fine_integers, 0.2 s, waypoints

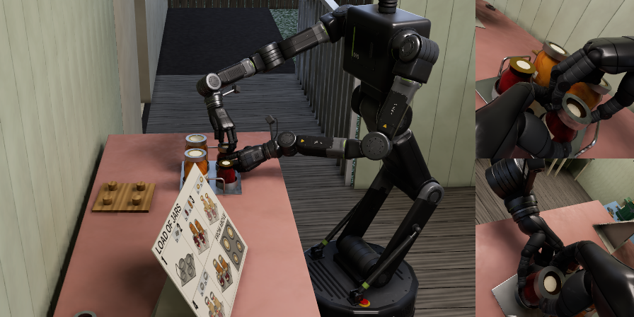R 570 -52 97, 0 0 -100, -11 99 0, 49, tips 15 12 124, 24 76 125, 7 77 125, -10 43 56, -22 42 51. L 566 -44 50, 49 -77 -41, -84 -54 0, 60, tips 15 -8 125, 24 -83 126, 6 -82 125, -10 -40 66, -21 -39 60. Base. Camera 1291 1799 1026, -34 -83 -44, -93 38 1
56954,-5210,9654,-1782,31343,26,4912,1524,1205,12438,2401,7581,12528,672,7654,12540,-984,4287,5562,-2191,4198,5090,56642,-4437,5002,19933,-10937,12852,5953,1497,-806,12466,2414,-8301,12564,646,-8218,12543,-951,-4009,6644,-2144,-3885,5956,0,0,0

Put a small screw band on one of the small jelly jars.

56920,-5226,9547,-1776,31350,21,3391,1792,4537,11729,2207,5988,12218,617,5979,12045,-999,4237,5594,-2127,4110,5154,56580,-4522,4998,19922,-10944,12847,4120,1747,-4609,11615,2211,-6529,12316,586,-6535,12093,-951,-4009,6398,-2043,-3885,5658,-15,-12,0
